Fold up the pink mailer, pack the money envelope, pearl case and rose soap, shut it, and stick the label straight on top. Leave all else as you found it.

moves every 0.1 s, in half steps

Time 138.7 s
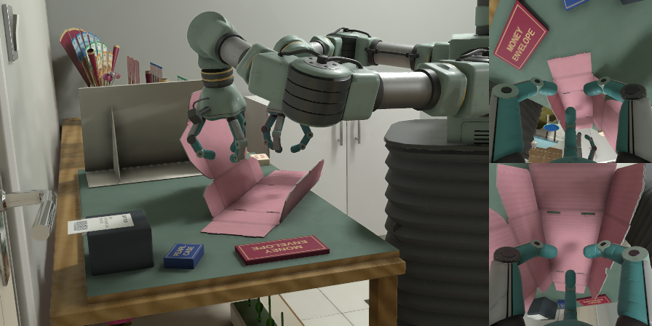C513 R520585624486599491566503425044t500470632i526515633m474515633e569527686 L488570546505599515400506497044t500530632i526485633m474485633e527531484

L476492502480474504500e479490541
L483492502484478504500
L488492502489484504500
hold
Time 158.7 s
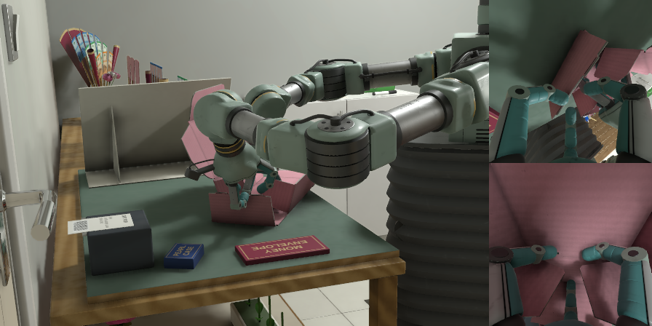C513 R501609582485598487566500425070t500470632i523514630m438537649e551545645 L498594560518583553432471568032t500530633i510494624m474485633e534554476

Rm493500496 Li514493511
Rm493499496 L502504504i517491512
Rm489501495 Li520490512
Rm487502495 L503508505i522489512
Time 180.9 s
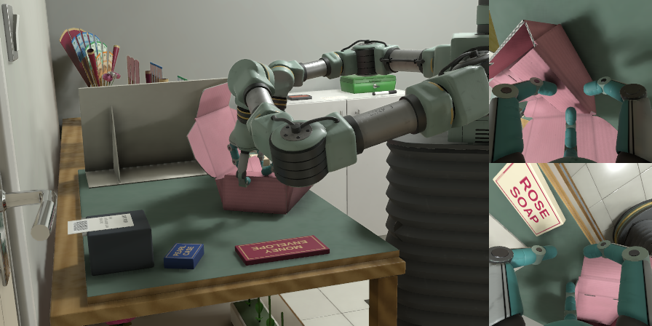C513 R511603682483598496565508424075t500470632i526515633m434538646e589536706 L500590586497594535465531412045t500530633i526484632m474485633e522560503

R453502473
R469502453 Li518494508
R502500451501500497500
R537498459501500490500
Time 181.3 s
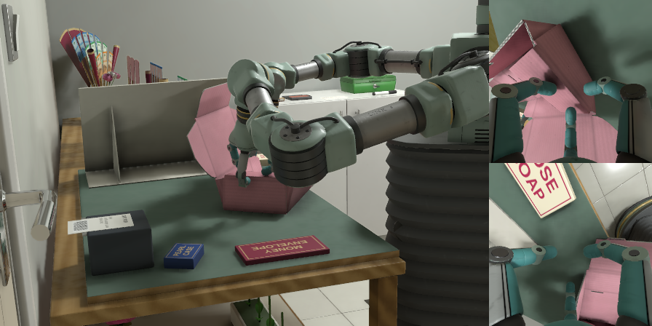C513 R507604675484599496565508424075t500470632i526515633m434538646e583537701 L500590586497594535465532412045t500530633i527484632m474485633e522560503

R562496468502502483500
R571494468502502478500
R567498456501500477500m500502500
R558502443501502481500m501502501 Li518495508
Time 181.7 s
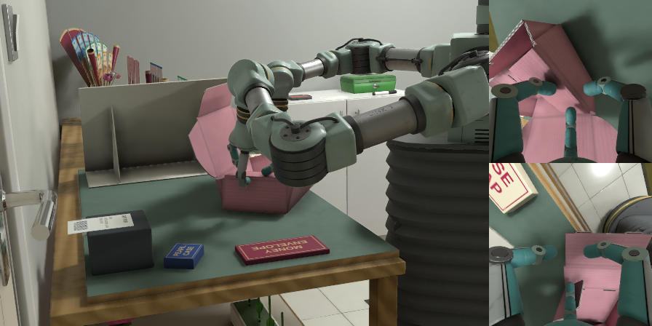C513 R518603670495600497564501423075t500470632i526515633m433538647e584534702 L500590586497594535465532412045t500530633i527484632m474485633e522560503

R548504430499508487500m501503501
R537506422499520494500
R525506418498530496500m501503500 Li517496508
R511506416499540498500m500501498
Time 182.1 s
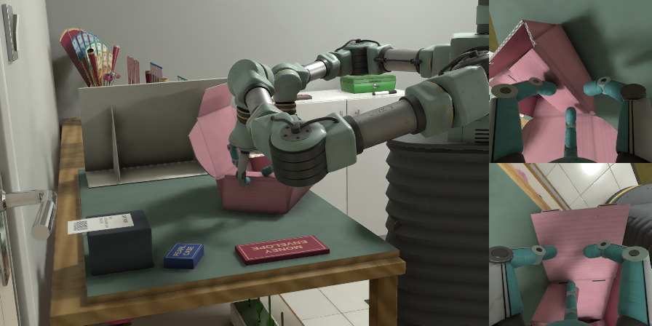C513 R524604659498600497557498418075t500470632i526515633m435539648e582535700 L500590586497594535465532412045t500530633i527484632m474485633e522560503

R496506418499544498500m497501497
R479506425499546498500m494500496
R462504434499542498500m492499496
R451500449499536498500m492499498 Li517497509
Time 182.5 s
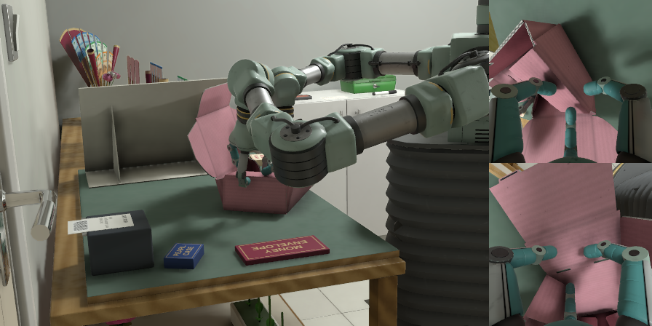C513 R520606645499600497533497405076t500470632i526515633m432538644e575538693 L500590586497594535465532412045t500530633i527484632m474485633e522560503

R460500469500524500500m495499500
R478498485500514500500m502498503
R494498497m506499504
Rm508501504
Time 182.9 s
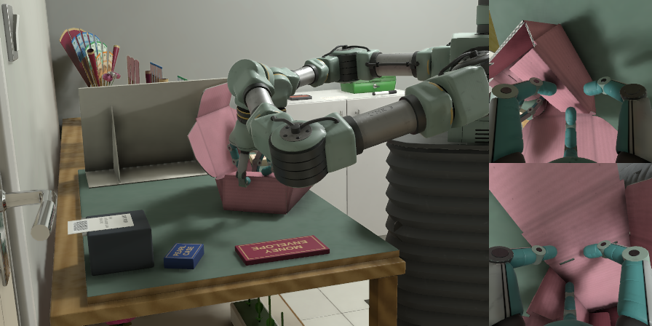C513 R516606642499600497524497403075t500470632i526515633m433537647e571538689 L500590586497594535465532412045t500530633i526484633m474485633e522560503

Rm509501503
R504500503500498500500m507502502 Li517497508
R519500510500490500500m502501499 Li517498508
R535500522500482500500m493500496
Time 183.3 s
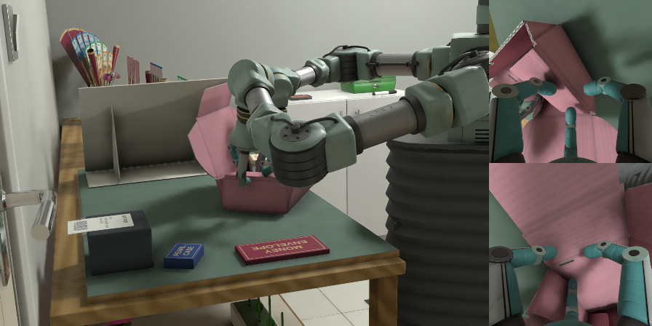C513 R517606642499600497526497403071t500470632i526515633m441540649e571538689 L500590586497594535465532412045t500530633i526484633m474485633e522560503

R543498536501472502500m491496496
R539498547501466502500m488494496
R531498556501462502500m487496495
R521498564500462500500m492500497
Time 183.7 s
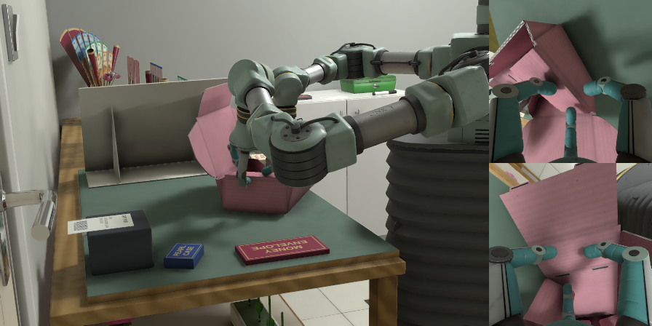C513 R524606650499600497545498411078t500470632i526515633m427534644e577537696 L500590586497594535465532412045t500530633i526484633m474485633e522560503

R509498570500462500500m502503501 Li517498508
R505496571500464500500m507504503
R535492563501472502500
R576486554500482500500m504501502
